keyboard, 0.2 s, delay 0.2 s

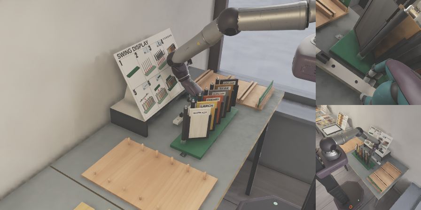R 182 739 1197, -3 100 2, 83 4 -55, 21, tips 16 31 123, 23 67 125, 6 67 124, -11 42 56, -22 41 51. Base. Camera 773, 1 53 85, 100 -1 0

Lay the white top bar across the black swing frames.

> r32 s3 x15
